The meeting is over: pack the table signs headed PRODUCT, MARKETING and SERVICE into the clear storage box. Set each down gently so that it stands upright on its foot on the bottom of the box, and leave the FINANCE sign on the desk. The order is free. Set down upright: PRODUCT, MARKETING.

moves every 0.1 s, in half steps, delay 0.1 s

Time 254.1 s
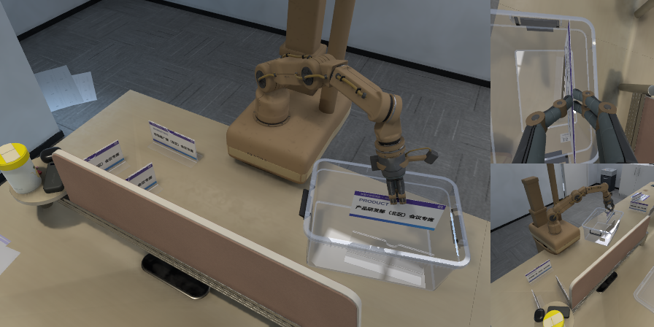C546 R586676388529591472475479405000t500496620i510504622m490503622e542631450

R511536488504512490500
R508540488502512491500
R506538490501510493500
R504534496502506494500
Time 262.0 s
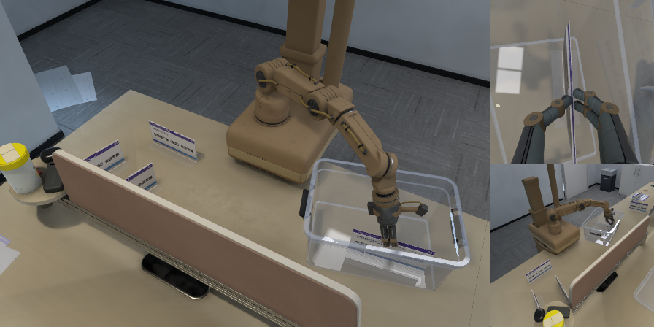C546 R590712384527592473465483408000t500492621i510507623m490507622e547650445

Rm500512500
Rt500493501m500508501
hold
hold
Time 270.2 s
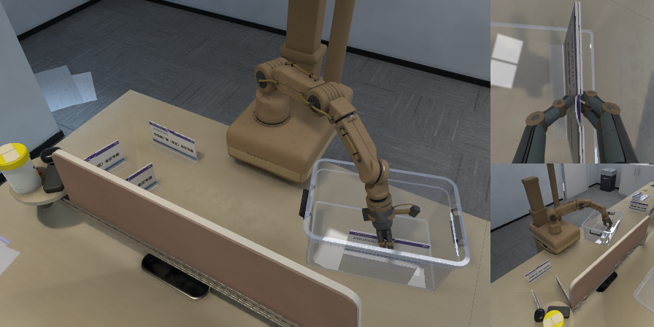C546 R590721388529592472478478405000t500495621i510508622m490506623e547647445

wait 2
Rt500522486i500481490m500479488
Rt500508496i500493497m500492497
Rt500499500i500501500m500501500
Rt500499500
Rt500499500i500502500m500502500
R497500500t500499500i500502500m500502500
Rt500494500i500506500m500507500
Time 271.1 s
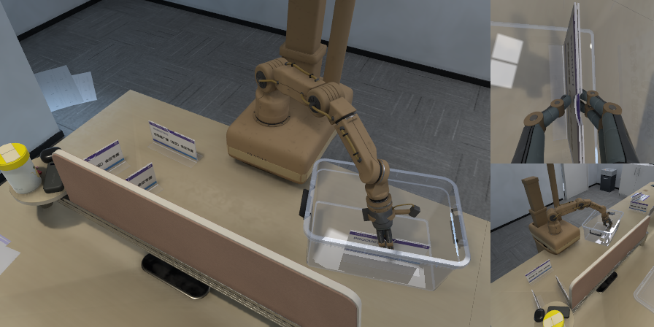C546 R591721388529592472478478405004t500492622i510511623m490509624e547648445

Rt500486500i500511500m500512499
Rt500484500i500513500m500514499
Rt500489500i500509500
Rm500506500
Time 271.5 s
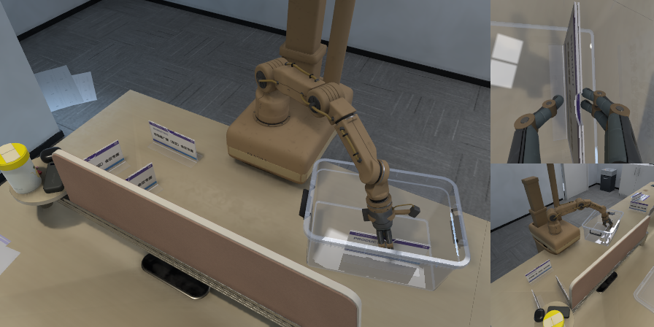C546 R591722388529592472478478405028t500479622i510521623m490520623e547648445

Ri500501500
R496494502
R493470502
R487444502
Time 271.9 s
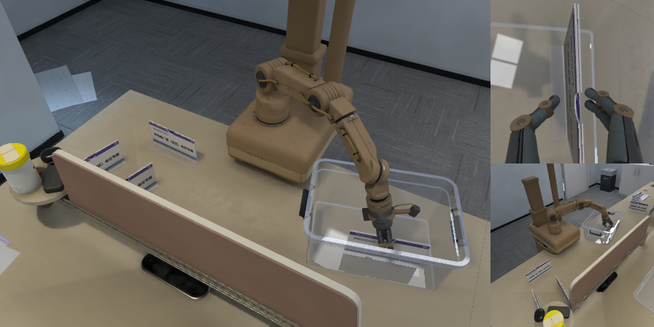C546 R590720388529592472478478405033t500476622i510524623m490524623e547647445

R480418504
R472404502501504501500
R447410491504516501500
R419424479506528500500
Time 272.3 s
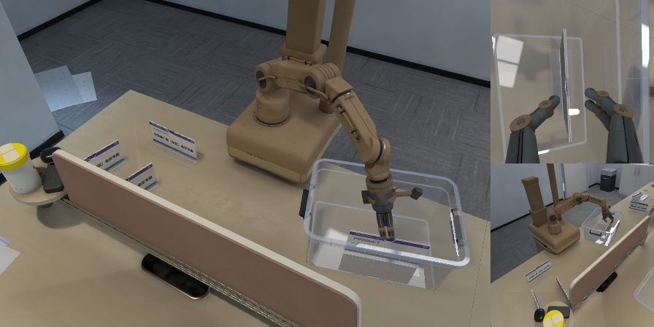C546 R585702388528592472476478405033t500476622i510524623m490524623e544636448

R399444475507538501500
R389460474509544502500
R384472477509548502500
R380480482509550502500
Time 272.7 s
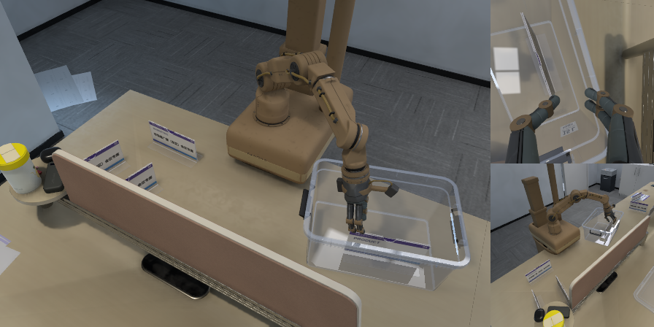C546 R564691383519593470449483415033t500476622i510524623m490524623e535627449

R377486488509550502500
R378490493509550502500
R380492500506552502500
R379496508506554502500
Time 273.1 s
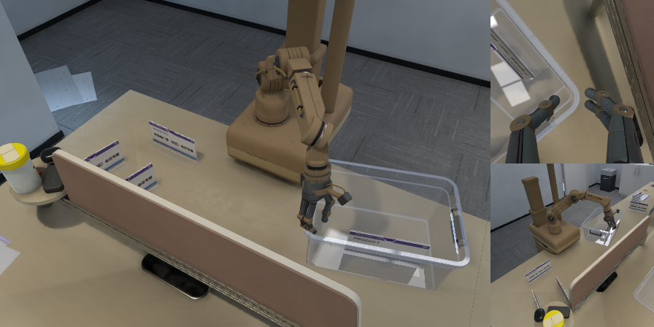C546 R537687380508595471422488439033t500476622i510524623m490524623e525624449

R378498515507554501500
R379500522507554501500
R381500529506556502500
R383502536506556502500
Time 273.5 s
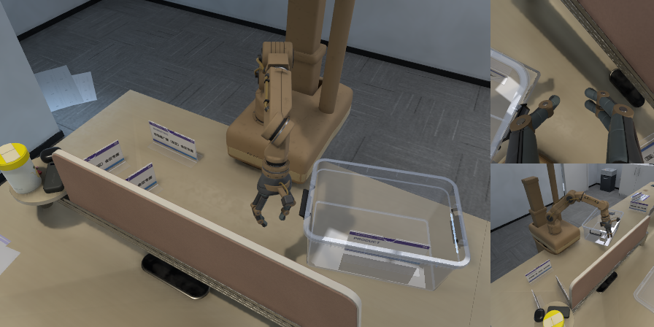C546 R511687384497597475404490474033t500476622i510524623m490524623e516621450

R385502543506556502500
R387504550506556502500
R392504556506556502500
R396504563507558504500
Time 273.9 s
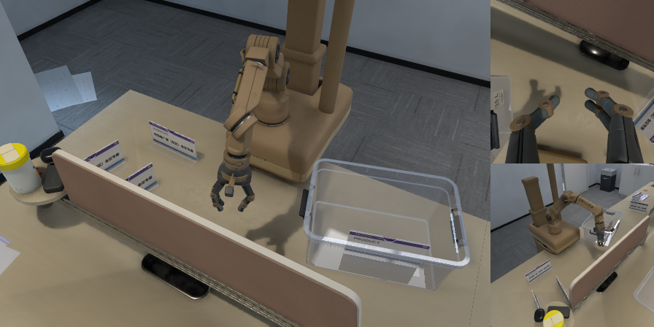C546 R487687394487598482402490515033t500476622i510524623m490524623e508619454

R401504570507558504500
R406504577504558504500
R410504583504558504500
R415504587504558504500
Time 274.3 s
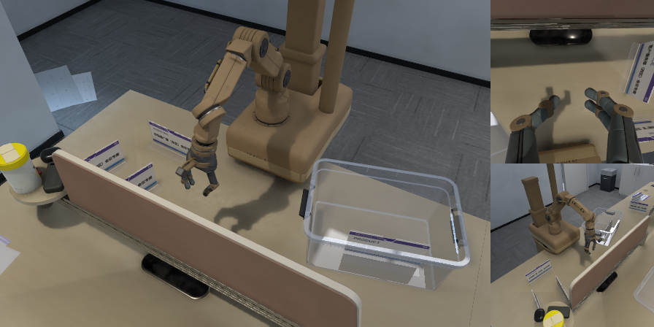C546 R466688410480598493417487554033t500476622i510524623m490524623e501617459

R421506593504560504500
R427506598506560505500
R434508602506560505500
R441510606506560505500
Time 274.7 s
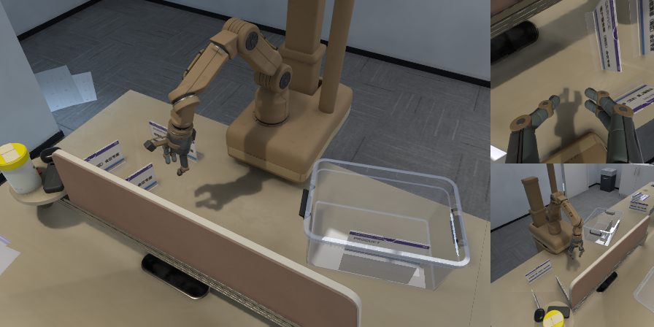C546 R449688430477597505448484584034t500476622i510524623m490524623e495615465

R450510611506560505500
R456512613506560505500
R466514614507560507500
R475518616507560507500
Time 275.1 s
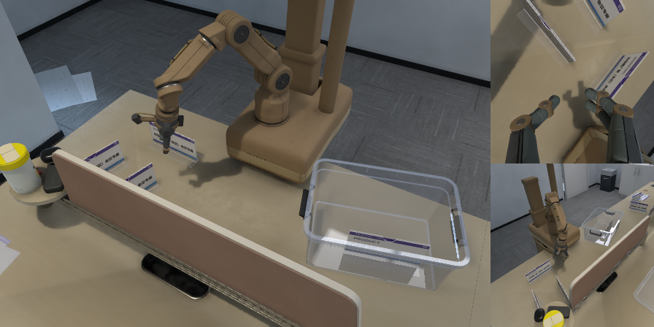C546 R439691455479596518491480598034t500476622i510524623m490524623e490614472

R482524617506560508500
R490530614506558508500
R498538605507552507500
R503544591507544504500
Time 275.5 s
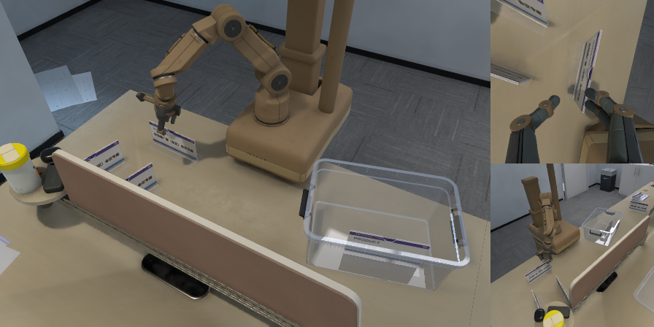C546 R436696480485594529534477591034t500476622i510524623m490524623e487613479

R503546564506530502500
R501546538503516503500
R500532518501508501500
R499516507
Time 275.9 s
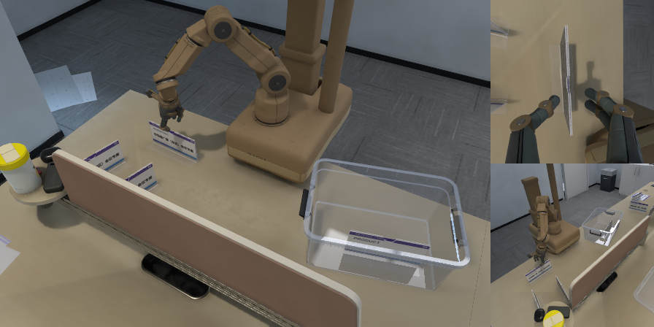C546 R437705492489593534551476583034t500476622i510524623m490524623e482616483

hold
hold
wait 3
R500502500
hold
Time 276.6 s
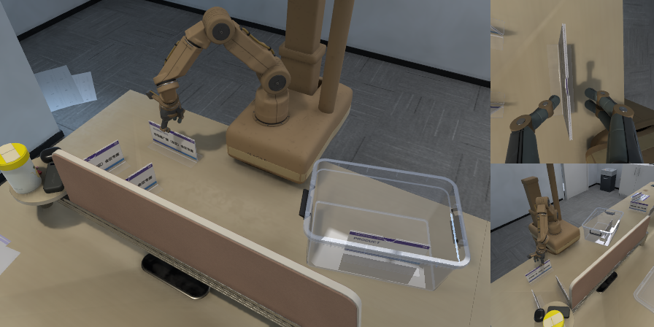C546 R437706493489593534552476582034t500476622i510524623m490524623e480617483

hold
R499500499
hold
R499504499t500502500i500498500m500497500
R495526503t500504500i500495500m500495500
R488550508t500504500
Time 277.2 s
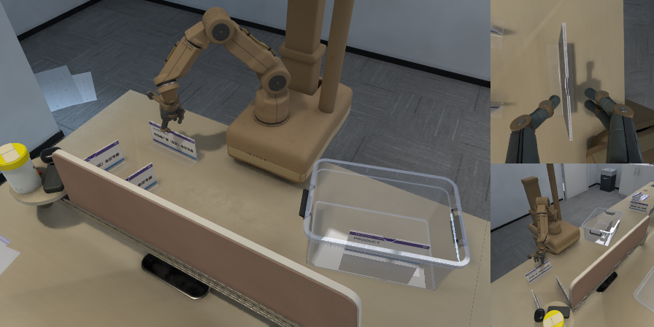C546 R437708493489593534552476582032t500476622i510523623m490523623e480617483

R485560511500498500500t500504500i500495500m500495500
R486556509t500504500i500495500m500495500
R489542506t500504500i500495500m500495500
R495526503t500504500i500495500m500495500
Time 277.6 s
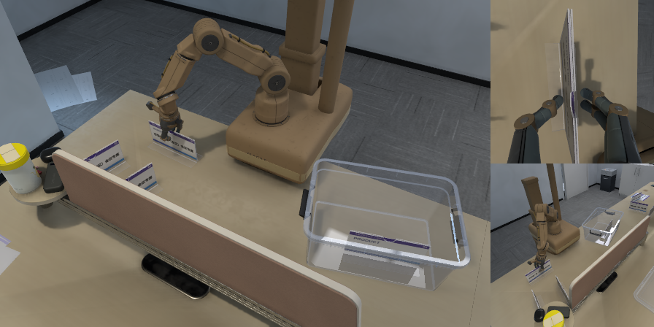C546 R434720495489593534551475583021t500481622i510517623m490517623e473625483

R496512502t500504500i500495500m500495500
Rt500504500i500495500m500495500
Rt500504500i500495500m500495500
Rt500504500i500495500m500495500
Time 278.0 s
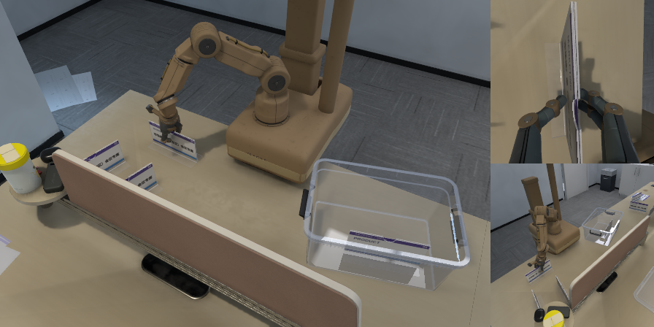C546 R433722495489593534551476583011t500486622i510512623m490512623e471627483

Rt500504500i500495500m500495500
Rt500504500i500495500m500495500
Rt500505500i500495500m500495500
Rt500505498i500495498m500496498
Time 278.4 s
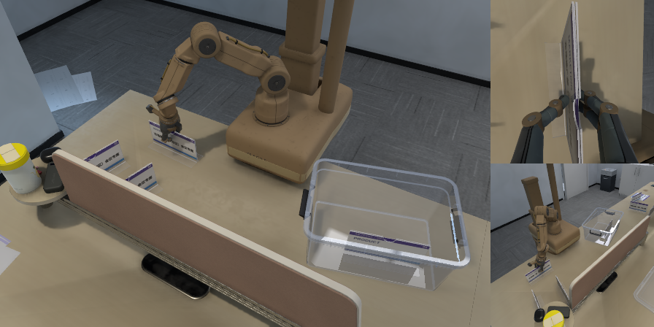C546 R433722495489593534551476583003t500490622i510507624m490507623e471627483

Rt500517490i500486492m500487492
Rt500527481i500478486m500478486
Rt500529479i500476485m500477486
Rm500477486
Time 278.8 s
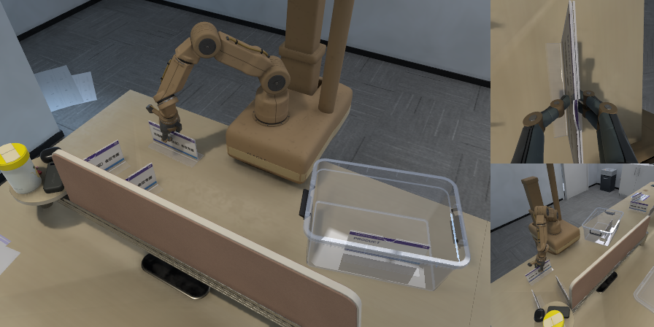C546 R433722495489593534551476583000t500492621i510506622m490505622e471627483

hold
R500498500
R499486499
R499472499
R500454497
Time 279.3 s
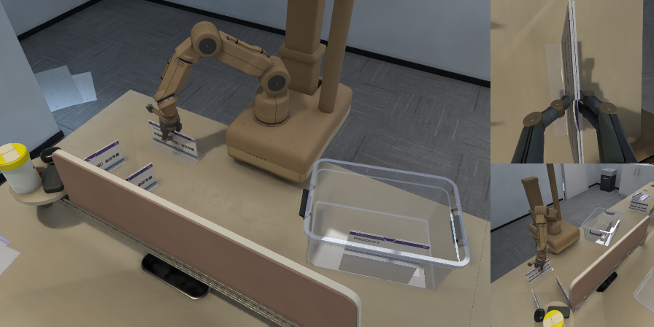C546 R433721495489593534551476582000t500492621i510506622m490505622e472626483

R501440496
R498442493500498500500
R498454493
R498472493500498500500
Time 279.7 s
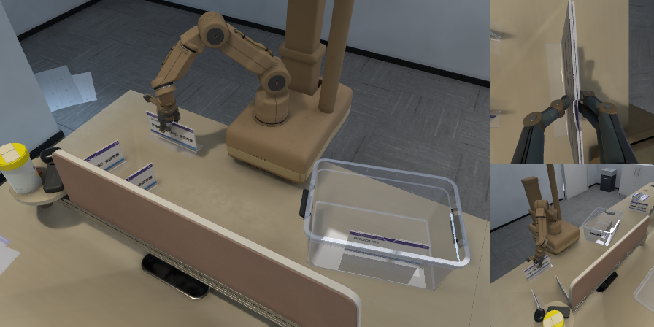C546 R434710495488593534551476583000t500492621i510506622m490505622e477620484

R498486496
hold
hold
R499500499
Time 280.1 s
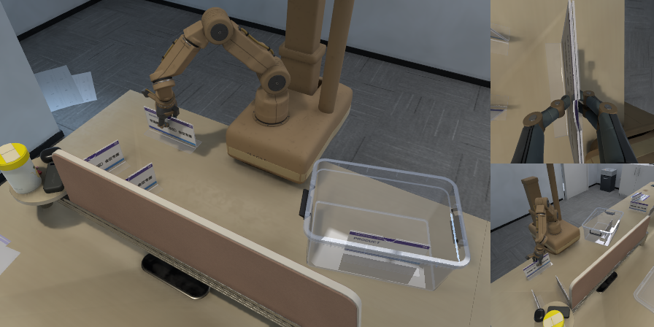C546 R433705494488593534550476583000t500492621i510506622m490505622e479618484

hold
R500496497500498500500
R498478487500496500500
R498456475500492500500
R500442455499486501500
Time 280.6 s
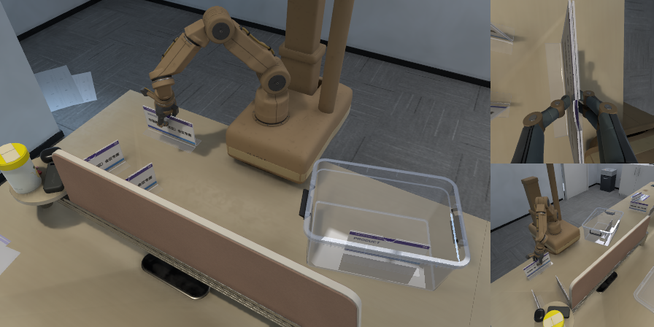C546 R433702492487593533548476584000t500492621i510506622m490505622e480617484

R500436436499480501500
R504438420499476499500t500527481i500476485
R510444410499472499500
R515454404499468499500
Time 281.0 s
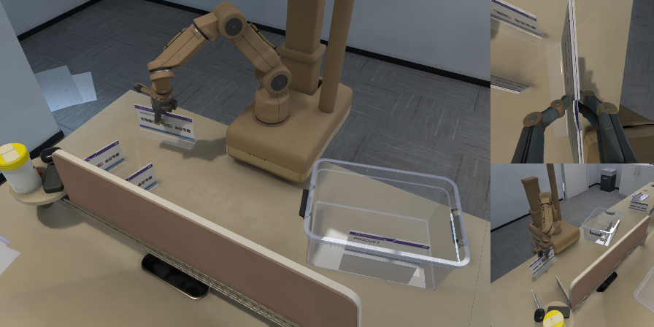C546 R434689477482593530534477591000t500492621i510506622m490505622e487613480

R522462402499468499500
R529468400499468499500
R536474401500466500500
R542480404500466500500
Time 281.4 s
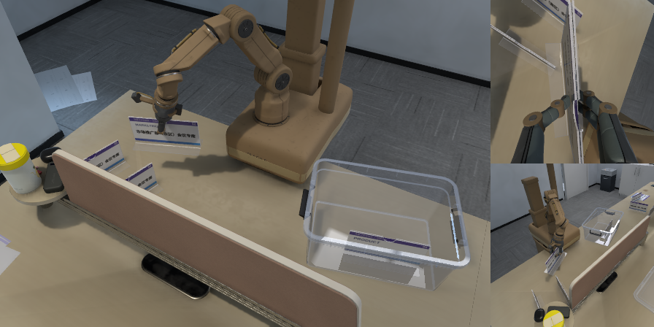C546 R440680456475593525511477597000t500492621i510506622m490505622e493612474

R549482405499468499500
R557486409497466497500
R563488414499466499500
R569490419499466499500
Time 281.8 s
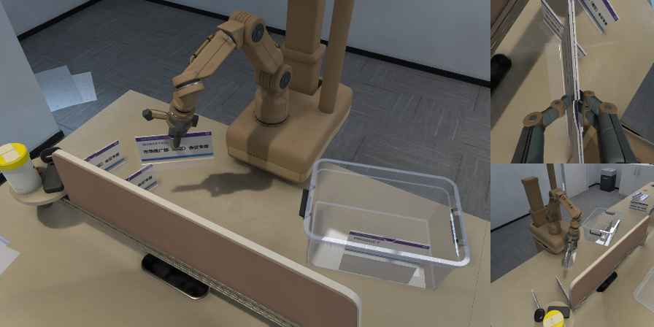C546 R452677435469594518486477596000t500492621i510506622m490505622e498612468

R573494423499466499500
R578496427499468499500
R584496432499468499500
R588498439499466499500
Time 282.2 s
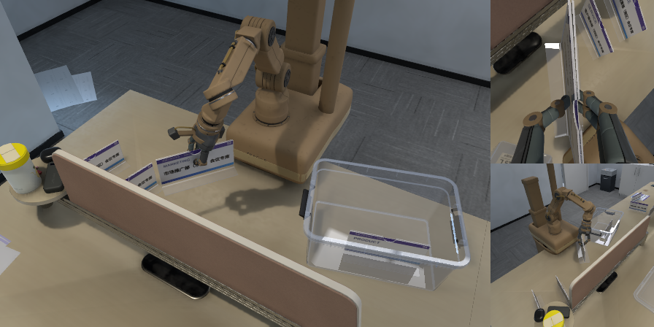C546 R469675419466593510463477590000t500492621i510506622m490505622e505613463

R593500446499466499500
R595500453500468497500
R598500459500468497500
R601502467499466499500
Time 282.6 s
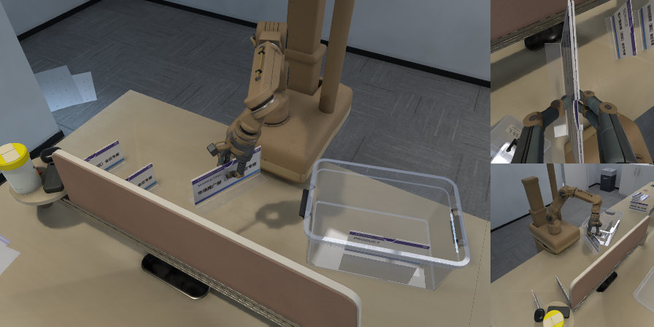C546 R490675407464593501442477578000t500492621i510506622m490505622e513613460

R603502474499468499500
R605500481500468497500
R607500485500468497500
R607502493500468497500
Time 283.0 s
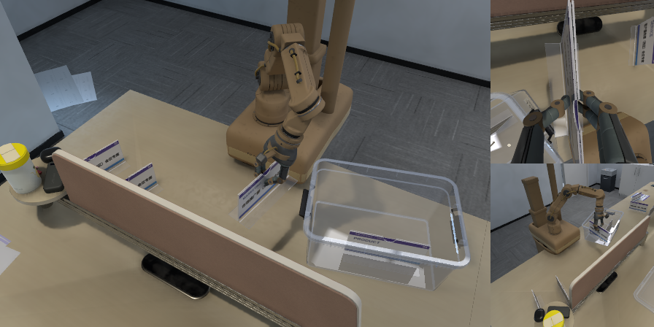C546 R513675402465593493425477562000t500492621i510506622m490505622e522614458

R606500500500468497500
R605500508500468497500t500527482i500475484
R604502515499468499500
R598502519499470499500
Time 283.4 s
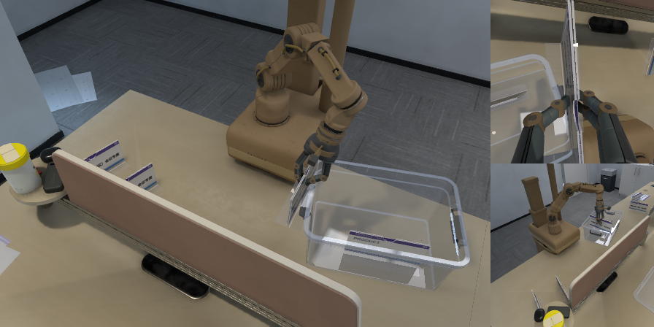C546 R537675402468594484412477542000t500492621i510505622m490505622e531615459

R586500523501472499500
R569500521501478499500
R551500518500484497500
R528502511
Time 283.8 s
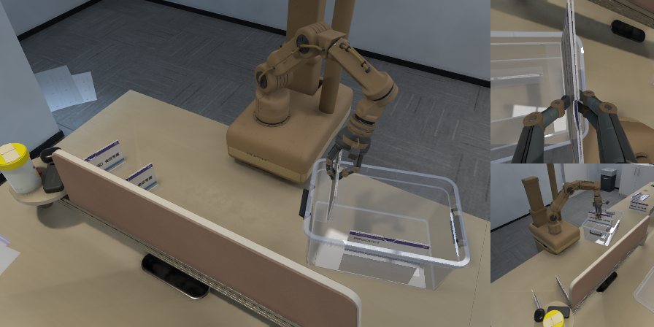C546 R555675407472593478406477525000t500492621i510505622m490505622e539616462

R512500505501496499500
hold
hold
hold
R497500500
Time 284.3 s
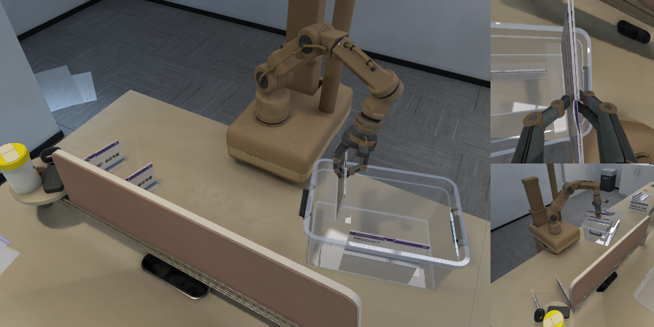C546 R558675408473594478405478522000t500492621i510505622m490505622e540617463

hold
R496500502
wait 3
R497520500
R497544497
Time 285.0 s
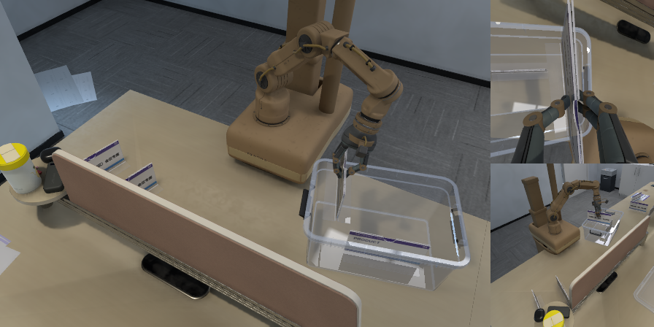C546 R558675408473594478405478522000t500492621i510505622m490505622e540616463

R496564496500502497500
R497578497500504497500
R497584497500504497500
R498584496
